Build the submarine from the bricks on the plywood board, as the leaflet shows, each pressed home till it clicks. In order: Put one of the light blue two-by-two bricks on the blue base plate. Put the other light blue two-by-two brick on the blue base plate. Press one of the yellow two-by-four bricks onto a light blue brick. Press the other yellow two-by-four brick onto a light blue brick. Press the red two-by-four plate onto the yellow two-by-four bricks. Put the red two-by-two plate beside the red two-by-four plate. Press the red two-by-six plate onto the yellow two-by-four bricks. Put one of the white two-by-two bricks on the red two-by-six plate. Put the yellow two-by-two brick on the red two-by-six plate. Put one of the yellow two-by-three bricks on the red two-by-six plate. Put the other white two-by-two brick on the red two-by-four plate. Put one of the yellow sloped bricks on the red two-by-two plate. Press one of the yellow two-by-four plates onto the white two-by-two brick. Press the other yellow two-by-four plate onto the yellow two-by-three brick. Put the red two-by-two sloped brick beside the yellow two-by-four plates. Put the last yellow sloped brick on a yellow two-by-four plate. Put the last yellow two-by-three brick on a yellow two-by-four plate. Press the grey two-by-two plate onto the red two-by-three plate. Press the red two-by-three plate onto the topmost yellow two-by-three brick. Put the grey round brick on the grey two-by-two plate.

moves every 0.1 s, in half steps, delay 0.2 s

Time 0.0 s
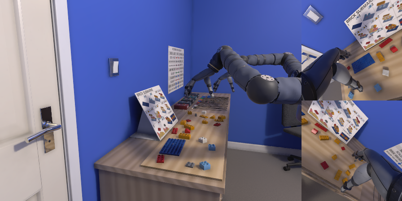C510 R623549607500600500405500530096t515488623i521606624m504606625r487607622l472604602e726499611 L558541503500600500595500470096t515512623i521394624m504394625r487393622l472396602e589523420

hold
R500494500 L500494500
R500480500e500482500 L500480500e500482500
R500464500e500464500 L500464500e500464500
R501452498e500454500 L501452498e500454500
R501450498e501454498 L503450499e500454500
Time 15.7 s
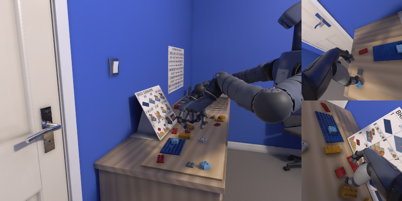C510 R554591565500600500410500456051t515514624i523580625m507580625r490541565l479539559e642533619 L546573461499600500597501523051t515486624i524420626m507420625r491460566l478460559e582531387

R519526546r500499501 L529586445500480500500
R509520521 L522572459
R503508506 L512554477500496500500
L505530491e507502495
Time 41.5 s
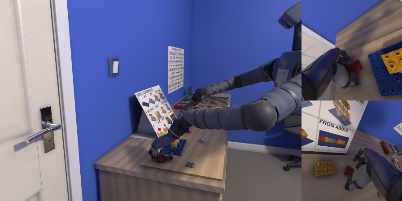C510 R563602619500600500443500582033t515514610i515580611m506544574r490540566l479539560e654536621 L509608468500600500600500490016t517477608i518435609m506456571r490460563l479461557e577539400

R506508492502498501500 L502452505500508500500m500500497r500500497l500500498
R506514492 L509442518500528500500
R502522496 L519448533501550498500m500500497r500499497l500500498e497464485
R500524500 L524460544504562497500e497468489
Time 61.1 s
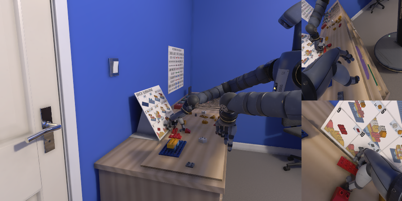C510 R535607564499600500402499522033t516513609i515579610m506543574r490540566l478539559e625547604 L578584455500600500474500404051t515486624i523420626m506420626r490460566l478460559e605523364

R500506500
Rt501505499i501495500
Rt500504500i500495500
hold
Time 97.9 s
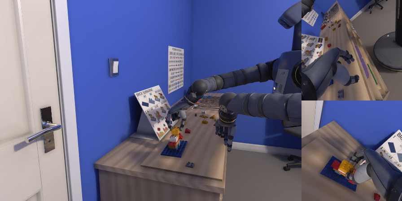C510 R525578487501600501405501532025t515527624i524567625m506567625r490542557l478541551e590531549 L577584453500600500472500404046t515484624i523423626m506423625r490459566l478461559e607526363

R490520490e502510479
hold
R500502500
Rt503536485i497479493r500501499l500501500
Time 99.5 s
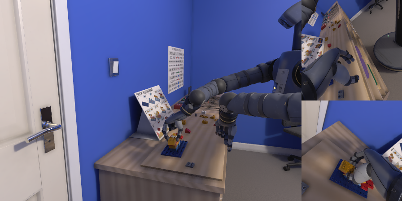C510 R523588484500600500405500532025t514527624i524567625m506567625r490543556l478542551e592535545 L577584453500600500472500404046t515484624i523423626m506423625r490459566l478461559e607525363

R494506503
R498508504
R502512501
R502524501
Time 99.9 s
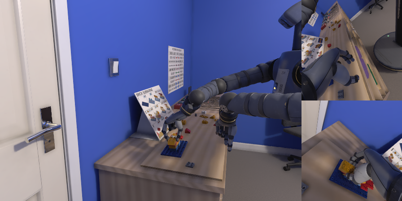C510 R523588484500600500405500532025t514526624i524566625m506567625r490543556l478542551e592536544 L577584453500600500472500404046t515484624i523423626m506423625r490459566l478461559e607525363

R502530501
R502530501t505538484i498482494m500482493
hold
hold
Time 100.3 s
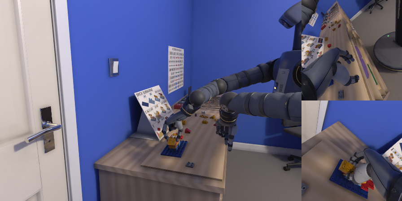C510 R523588484499600500405499532025t514527624i524566625m506567625r490543556l478542551e592536544 L578584453500600500472500404046t515484624i523423626m506423625r490459566l478461559e607525363

R502534501
R502538501
hold
hold
R501538503
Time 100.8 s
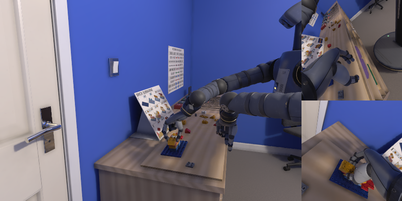C510 R523588484498600500405499532025t514527624i524566625m506567625r490543556l478542551e592536544 L578584453500600500472500404046t515484624i523423626m506423625r490459566l478461559e607525363

hold
R501534503
R502516501
R502494501e495488504
R499472497
R498456495
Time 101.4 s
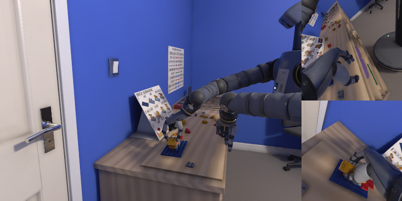C510 R523588484500600500405500532025t514527624i524567625m507567625r490543556l478542551e591535544 L577584453500600500472500404046t515484624i523423626m506423625r490459566l478461559e607526363

R500464496
hold
hold
hold
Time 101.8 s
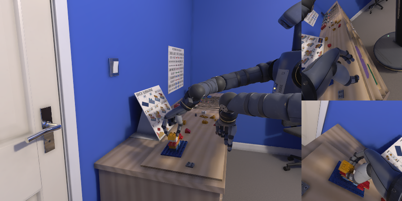C510 R523581483500600500405500532025t514527624i524567625m507567625r490543556l478542551e590532544 L577584453500600500472500404046t515484624i523423626m506423625r490459566l478461559e607526363

hold
R502510501500502500500
R502518501502504501500
R500524500502504501500
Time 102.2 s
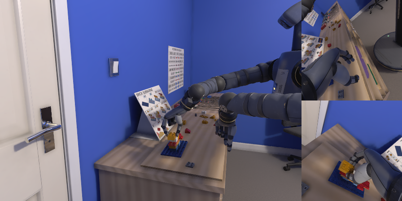C510 R523582483500600500405500532025t514527624i524567625m507567625r490543556l478542551e591532544 L577584453500600500472500404046t515484624i523423626m506423625r490459566l478461559e607526363

R498524499
R500520500
R501514503
R503508506
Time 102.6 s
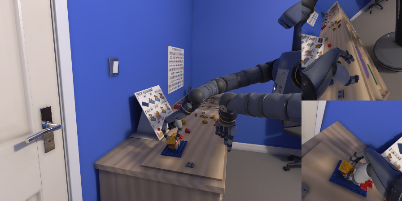C510 R523587483500600501406500534025t514527624i524567625m507567625r490543556l478542551e591535543 L577584453500600500472500404046t515484624i523423626m506423625r490459566l478461559e607526363

R502504508
R499504506
R495504504
R501504503
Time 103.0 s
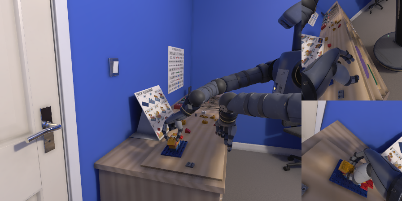C510 R523588484500600500406500534025t514527624i524567625m507567625r490543556l478542551e591535544 L577584453500600500472500404046t515484624i523423626m506423625r490459566l478461559e607526363

R507504499
R504504500
R500506500
R497518501
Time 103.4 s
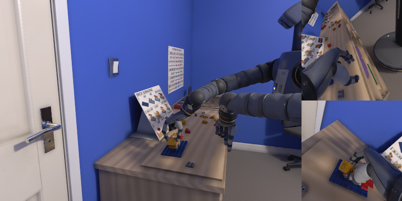C510 R523588484500600501406499534025t514527624i524567625m507567625r490543556l478542551e591536544 L577584453500600500472500404046t515484624i523423626m506423625r490459566l478461559e607526363

R499528502
R499526502
hold
hold
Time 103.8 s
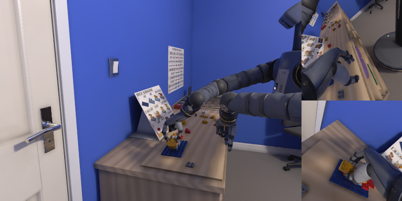C510 R523589484499600500406499534025t514527624i524566625m507567625r490543556l478542551e592536543 L578584453500600500472500404046t515484624i523423626m506423625r490459566l478461559e607526363

R499510502t502520494i498491498m499491497
R499500502t500501500i500500501m500499500e498492504
R499498502t500498500i500501500m500501500
R501492503t500498500i500503500m500503500
R503466506t500498500i500504500m500504500
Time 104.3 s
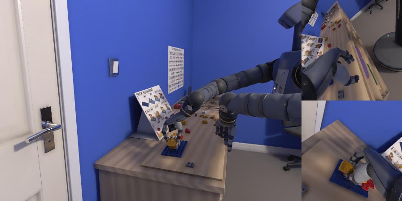C510 R523589484500600501406500534029t514524625i524567626m507568625r490543556l478542551e591535544 L577584453500600500472500404046t515484624i523423626m506423625r490459566l478461559e607526363

R507438517t500493500i500508500m500508500r500499502l500499501
R522436552t501489500i500510500m500510500r500497503l500500503
R539450589498502499500t501491500r500498506l500499504e509484607
R550472615498516499500t501495500r500499504l501497504e519492614
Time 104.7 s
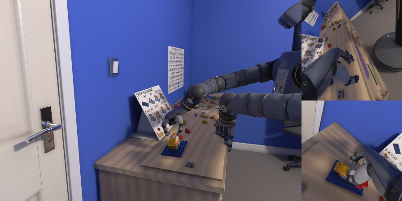C510 R525579489500600501406499534042t514518625i524575626m507576625r490542558l478541552e591532551 L577584453500600500472500404046t515484624i523423626m506423625r490459566l478461559e607526363

R553486623500530500500t500499500r500500503l501498505e527502603
R554498621501536498500r500500502e533508592
R554500619501536498500r500500502e539510589
R554502621501536498500r500500502l500500502e544508587
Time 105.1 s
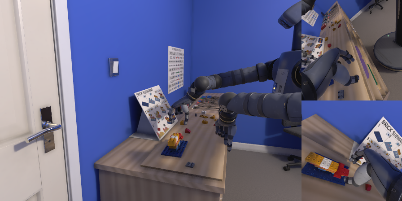C510 R536575515499600500414499551051t515513625i524580626m507580625r490540562l478539558e596531574 L577584453500600500472500404046t515484624i523423626m506423625r490459566l478461559e607526363

R554502624501538498500r500500502e549504583
R554502624501538498500r500500502e554504578
R555502622501538498500r500500502e559488581
R554502621501538498500e560466579
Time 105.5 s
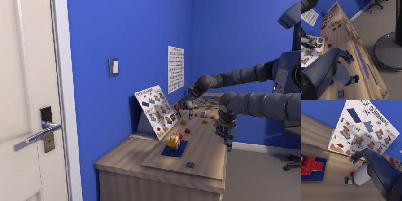C510 R548575541499600500431499572051t515513625i524580626m507580625r490540565l478539560e607533593 L577584453500600500472500404046t515484624i523423626m506423625r490459566l478461559e607526363

R554500621501538498500e563458574
R555500622499538497500e571474567
R554500621499538497500e576486561
R554500621500538500500e580488554
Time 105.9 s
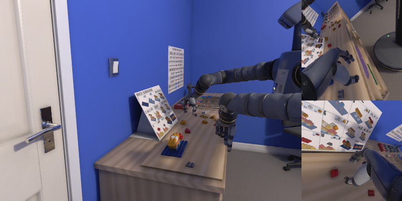C510 R560575568500600500454500589051t515513625i524580626m507580625r490540566l478539560e621526609 L577584453500600500472500404046t515484624i523423626m506423625r490459566l478461559e607526363

R554500621500536500500e583486548
R554500621501536498500
R554500621501538498500
R552500620501538498500
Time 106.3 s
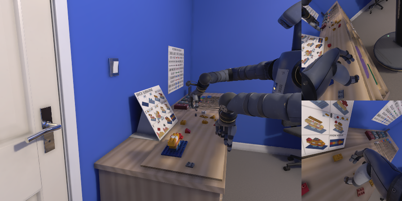C510 R571575594500600500480500598051t515513625i524580626m507580625r490540566l478539560e640524620 L577584453500600500472500404046t515484624i523423626m506423625r490459566l478461559e607526363

R552500620502536501500
R554500621502536501500
R554498619500536500500e563480513
R553498618501536498500e552480509
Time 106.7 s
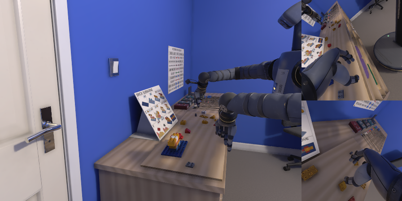C510 R583575621500600500508500600051t515513625i524580626m507580625r490540566l478539560e656521625 L577584453500600500472500404046t515484624i523423626m506423625r490459566l478461559e607526363

R552500620503538499500
R552500620500538500500
R552500620500536500500
R554508619502534501500
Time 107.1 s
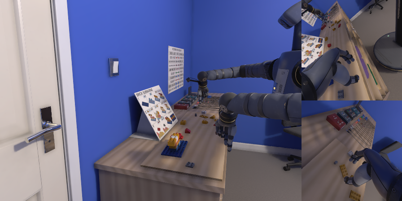C510 R594575647500600499535501593051t515513625i524580626m507580625r490540566l478539560e666518626 L577584453500600500472500404046t515484624i523423626m506423625r490459566l478461559e607526363

R552520616502532501500
R543550598503520499500
R531578573
R517584541
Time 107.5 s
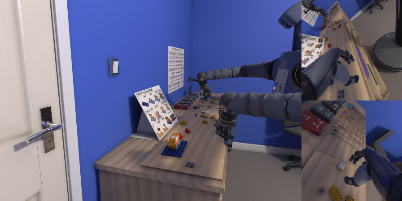C510 R605580672500600500555500583051t515513625i524580626m507580625r490540566l478539560e668519626 L577584453500600500472500404046t515484624i523423626m506423625r490459566l478461559e607526363

R504570514
R498542499
hold
hold
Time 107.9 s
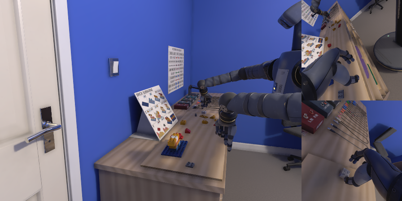C510 R608594678500600500555500583051t515513625i524580626m507580625r490540566l478539560e665523626 L577584453500600500472500404046t515484624i523423626m506423625r490459566l478461559e607526363

hold
R499504488
R500510479499502502500
R501520485
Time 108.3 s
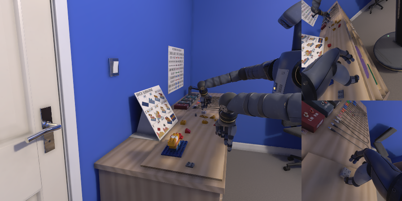C510 R608595676500600501555499584051t515513625i524580626m507580625r490540566l478539560e666523626 L577584453500600500472500404046t515484624i523423626m506423625r490459566l478461559e607526363

R501526494
R498526499
R498522499
hold
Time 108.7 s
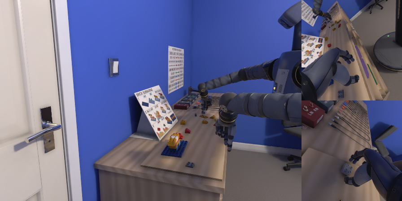C510 R608600674499600500556500583051t515513625i524580626m507580625r490540566l478539560e665524626 L577584453500600500472500404046t515484624i523423626m506423625r490459566l478461559e607526363

R502502501
hold
hold
Rt500504500i500496500m500496500
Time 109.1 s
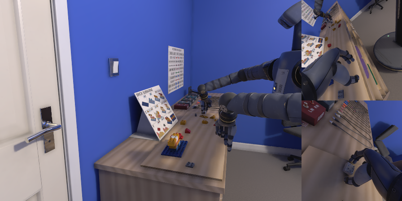C510 R608601674499600500556500583051t515513625i524580626m507580625r490540566l478539560e665525626 L577584453500600500472500404046t515484624i523423626m506423625r490459566l478461559e607526363

Rt500505500i500495500m500495500
Rt500505500i500495500m500495500
Rt500505500i500494500m500495500
Rt500504500i500494500m500495500
Rt500504500i500494500m500495500
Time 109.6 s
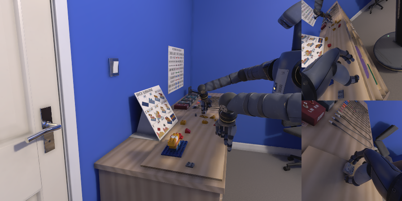C510 R608601674499600500556500583042t515518625i524575626m506575625r490540566l478539560e665525626 L577584453500600500472500404046t515484624i523423626m506423625r490459566l478461559e607526363

Rt500505500i500494500m500495500
Rt500505500i500494500m500495500
Rt500505500i500494500m500495500
Rt500500499i500499500m500498500
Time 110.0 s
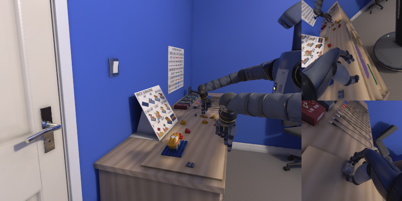C510 R608601674499600500556500583030t515523625i524568626m506569625r490540566l478539560e665525626 L577584453500600500472500404046t515484624i523423626m506423625r490459566l478461559e607526363

Rt501516496i499492498m499494498r500500499l501500499
Rt503530490i498486495m499488495r500500497l501500497
Rt504541483i497480492m499482491
Rt505539484r500500497
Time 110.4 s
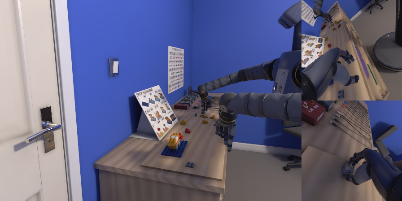C510 R608601675499600500556500583027t515524624i524566626m506567625r490540566l479539559e665525626 L577584453500600500472500404046t515484624i523423626m506423625r490459566l478461559e607526363

Ri496479492m499481492r500500497l501501497
Rm499482492
Rt505539483r500500497
R499496497r500500497l500500498
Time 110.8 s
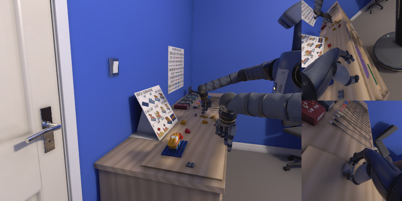C510 R608601674499600500556500583025t515525624i523565625m506566625r490540562l479540556e665525626 L577584453500600500472500404046t515484624i523423626m506423625r490459566l478461559e607526363

R495474488
R489452474r500501497l500500498
R473450440498496499500
R457462407499492497500
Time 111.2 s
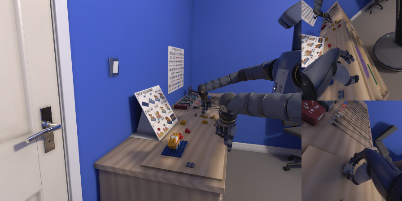C510 R607598673499600500556500583025t515525624i522565625m505566625r490540559l479540553e666523626 L577584453500600500472500404046t515484624i523423626m506423625r490459566l478461559e607526363

R449474391501478498500r500501499l500501499e487496500
R447484386500464500500e487496500
R447488386497460501500e485500499
R447488386498458499500t504539483r499501499l500501499e472504497
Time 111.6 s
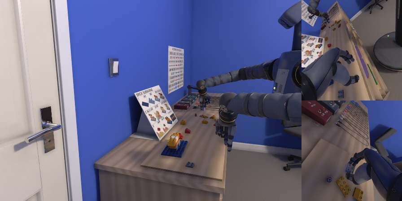C510 R598590653500600501545499589025t515526624i522565625m505566625r490541557l479541552e664522626 L577584453500600500472500404046t515484624i523423626m506423625r490459566l478461559e607526363

R449488387500458500500
R447490386500458500500
R447490386498458499500
R447488386498458499500
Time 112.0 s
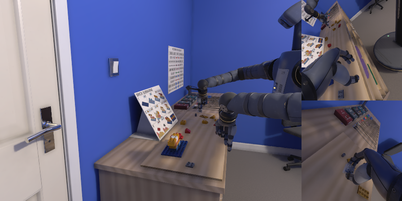C510 R586587628500600501515500599025t515526624i522565625m505566625r490542556l478542551e657524625 L577584453500600500472500404046t515484624i523423626m506423625r490459566l478461559e607525363

R449488387499458502500e443512483
R449488387499458502500e440506482
R449488387500458500500
R449488387500458500500
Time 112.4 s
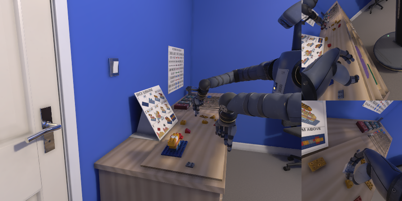C510 R575585603500600500483500599025t515526624i522565625m505566625r490542556l478542551e644527621 L577584453500600500472500404046t515484624i523423626m506423625r490459566l478461559e607526363

R447488386498458499500
R446488388498458499500e427504459
R448488389499458502500e430500456
R449488387499458502500e432500453
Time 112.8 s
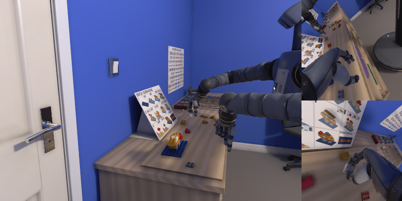C510 R563582578500600500453500588025t515526624i522565625m505566625r490542556l478542551e628529613 L577584453500600500472500404046t515484624i523423626m506423625r490459566l478461559e607526363

R449488387500458500500e431500446
R449486387500458500500t503539484r500501500e435498443
R449486387499458502500e441496441
R449488387499458502500e443496436
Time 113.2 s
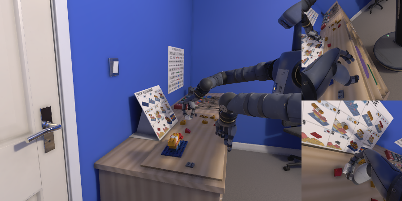C510 R552580553500600500428500569025t515526624i522565625m505566625r490542556l478542551e613529601 L577584453500600500472500404046t515484624i523423626m506423625r490459566l478461559e607526363

R449488387500458500500e447494433
R449490387498460499500e451492431
R448494389497474501500
R451500395499490502500
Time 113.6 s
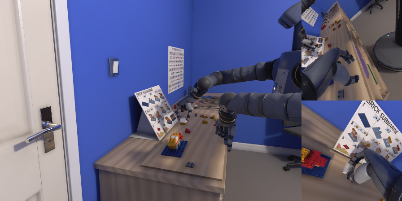C510 R541577528501600501410500543025t514525624i522565625m505566625r490543556l478542551e601527586 L577584453500600500472500404046t515484624i523423626m506423625r490459566l478461559e607526363

R466518423
R479530455499500502500
R491524482
hold
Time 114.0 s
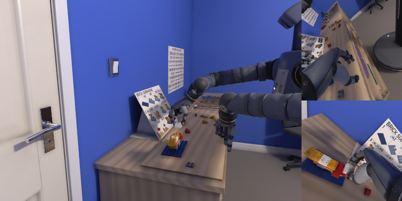C510 R532579508501600501406500535025t514525624i522565625m505566625r490543556l478542551e594530570 L577584453500600500472500404046t515484624i523423626m506423625r490459566l478461559e607526363

hold
hold
R497510501500502500500
R495520502
